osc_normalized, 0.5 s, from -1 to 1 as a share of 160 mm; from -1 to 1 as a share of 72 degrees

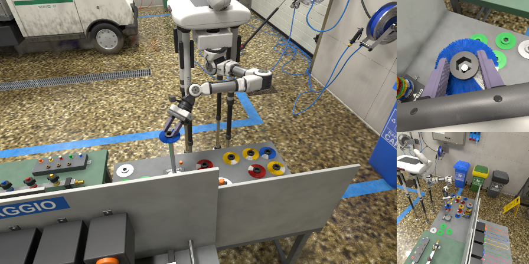R 714 -343 350, 47 -63 -62, -80 -59 -1, 42. Base. Camera 1588 -380 1079, -75 15 -65, 21 98 -2

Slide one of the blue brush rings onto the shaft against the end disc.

[0.001, 0.004, -0.229, 0.000, 0.000, -0.007, 0.41, 0.000, 0.000, 0.000]
